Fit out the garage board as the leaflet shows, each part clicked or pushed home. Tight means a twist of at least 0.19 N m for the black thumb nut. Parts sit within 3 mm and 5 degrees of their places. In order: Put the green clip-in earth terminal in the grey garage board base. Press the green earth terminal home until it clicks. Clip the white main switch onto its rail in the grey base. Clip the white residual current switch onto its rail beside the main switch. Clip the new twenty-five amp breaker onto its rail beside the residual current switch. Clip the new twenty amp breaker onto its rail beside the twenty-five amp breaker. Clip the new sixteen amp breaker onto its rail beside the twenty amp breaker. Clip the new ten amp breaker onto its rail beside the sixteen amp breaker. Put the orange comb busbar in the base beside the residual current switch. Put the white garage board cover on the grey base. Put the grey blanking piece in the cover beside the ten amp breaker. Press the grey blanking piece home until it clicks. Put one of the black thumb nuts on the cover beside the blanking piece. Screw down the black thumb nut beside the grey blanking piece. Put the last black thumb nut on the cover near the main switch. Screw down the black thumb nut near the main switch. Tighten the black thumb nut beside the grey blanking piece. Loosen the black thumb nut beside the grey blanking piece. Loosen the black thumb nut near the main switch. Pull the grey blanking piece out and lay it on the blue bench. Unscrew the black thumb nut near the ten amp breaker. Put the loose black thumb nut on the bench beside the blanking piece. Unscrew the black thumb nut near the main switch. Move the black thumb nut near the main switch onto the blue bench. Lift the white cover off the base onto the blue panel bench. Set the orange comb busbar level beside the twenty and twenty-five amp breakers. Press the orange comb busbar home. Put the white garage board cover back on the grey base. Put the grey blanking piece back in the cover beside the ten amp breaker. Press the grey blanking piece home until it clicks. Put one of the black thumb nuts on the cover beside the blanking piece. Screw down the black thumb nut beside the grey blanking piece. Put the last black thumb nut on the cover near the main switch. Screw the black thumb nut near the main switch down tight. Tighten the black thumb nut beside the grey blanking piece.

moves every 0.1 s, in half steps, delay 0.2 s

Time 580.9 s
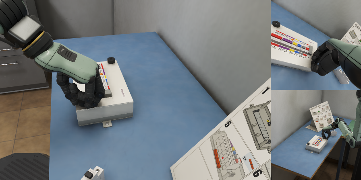C538 R469592356500600500600500500015t519536648i531571650m508570649r486548575e365542395

R500500500500508500500r500501497
R500500500498524501500
R500500500498536501500t503526491r500501497
R500500500500540500500
R500500500500540500500t506528490m499487494r500501498
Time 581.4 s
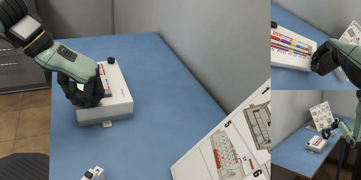C538 R469592356500600500599500488015t518536648i531570650m508570649r486549570e363542396

R500500500500540500500t508532488i497485494m499485493r500502499
R500500500499542498500t510535486i497483493m499483491
R500500500499542498500t511537485m498482491
R500500500500540500500
R500500500501540502500t513536485
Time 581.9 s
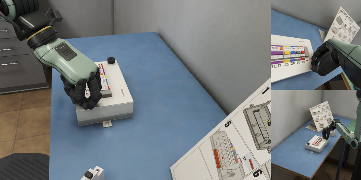C538 R469592356500600500587500451014t514537648i532569649m509571649r486552568e359542396

R502498499500534500500
R502498499500518500500
Rt515536486i495483493
hold
hold
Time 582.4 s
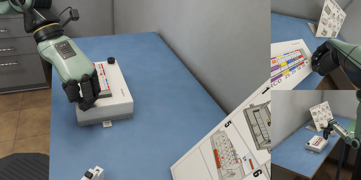C538 R469592356500600500572500430013t513538647i532569649m506570649r486552568e361542395

R502500499500514500500
R502500499500526500500t516536485i496481492
R502500499500528500500
R502500499501526502500
R500498500501518502500t517537485
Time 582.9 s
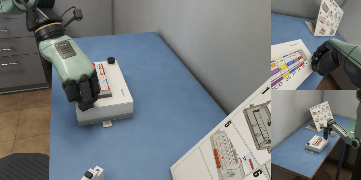C538 R469592356501600500564500423013t513537647i531570649m506570649r486552568e362542394

hold
Rt518537485
hold
hold
Rt510520494i498490496m501491496
Rt499500500i500499500m500499500
